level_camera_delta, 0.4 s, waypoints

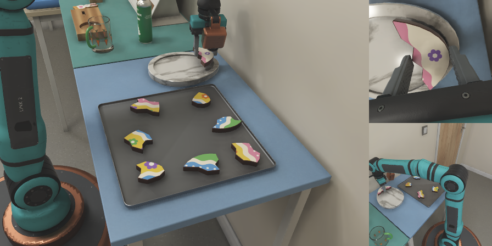R 86 528 1023, -1 100 0, 99 1 16, 54. Camera 589, 2 64 77, 100 -3 0

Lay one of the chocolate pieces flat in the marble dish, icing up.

R501507498500500500497
